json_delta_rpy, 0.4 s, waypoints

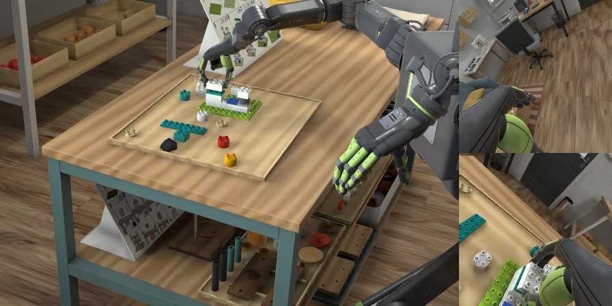R 461 -540 85, 0 1 -100, 86 -50 0, 42, tips 15 18 124, 24 75 125, 7 75 125, -11 43 56, -22 42 51. L 357 354 293, 0 0 -100, -100 0 0, 96, tips 15 12 123, 21 -106 124, 4 -106 125, -13 -107 122, -28 -104 102. Base. Camera 817 1325 912, -19 -85 -49, -98 19 4

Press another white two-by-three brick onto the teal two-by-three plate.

{"right": {"position": {"x": 0.4, "y": -0.1, "z": -2.0}, "rotation": {"roll": 0.4, "pitch": -0.2, "yaw": 0.0}, "grip": 0.28, "thumb": {"thumb_x": 2.4, "thumb_y": 30.8, "thumb_z": -9.1}, "index": {"index_x": -2.2, "index_y": -16.6, "index_z": -4.1}, "middle": {"middle_x": -0.7, "middle_y": -15.8, "middle_z": -4.9}, "ring": {"ring_x": -0.2, "ring_y": 0.2, "ring_z": -0.2}, "little": {"little_x": 0.6, "little_y": -0.4, "little_z": 0.3}}, "left": {"position": {"x": -0.2, "y": -0.1, "z": 0.1}}}
